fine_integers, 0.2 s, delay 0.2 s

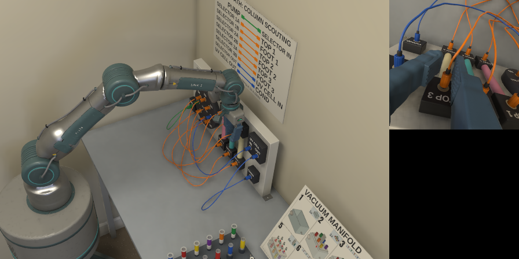R 675 -250 238, 5 -1 -100, 14 99 0, 19. Base. Camera -201 -1169 1451, 44 58 -69, 79 -61 0
67475,-24986,23771,2179,30796,-71,1879,0,0,0

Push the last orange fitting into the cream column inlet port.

67541,-25034,23725,2177,30811,-55,1479,-10,0,1
